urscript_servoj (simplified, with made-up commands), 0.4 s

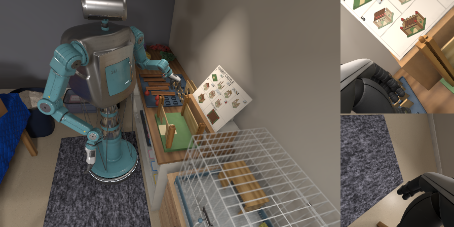R joints -22 22 -16 94 -15 -75 52, 155 -361 732, -53 -18 -83, 74 -57 -35, 96, tips 15 -12 123, 21 106 124, 4 106 125. L joints -13 32 1 138 -3 -97 57, 331 376 1008, 4 6 -100, -72 -69 -7, 20, tips 15 -29 124, 21 -64 125, 4 -64 125. Torso joints 450. Base. Camera 811 -725 1774, -30 70 -65, 85 51 15
right: servoj([-0.3763, 0.3888, -0.2845, 1.6400, -0.2619, -1.3163, 0.9159])
right: rq_move(0)
right: set_thumb([0.015, -0.012, 0.123])
right: set_index([0.021, 0.106, 0.124])
right: set_middle([0.004, 0.106, 0.125])
left: servoj([-0.2296, 0.5553, 0.0191, 2.4078, -0.0590, -1.6912, 0.9947])
left: rq_move(202)
left: set_thumb([0.015, -0.029, 0.124])
left: set_index([0.021, -0.064, 0.125])
left: set_middle([0.004, -0.064, 0.125])
set_torso([0.450])
set_base([0.000, 0.000, 0.0000])

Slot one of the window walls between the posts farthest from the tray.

right: servoj([-0.3740, 0.3875, -0.2857, 1.6342, -0.2634, -1.3139, 0.9167])
left: servoj([-0.3862, 0.6758, 0.3421, 2.1812, 0.2034, -1.3770, 0.9029])
set_torso([0.451])
set_base([0.000, 0.000, 0.0005])
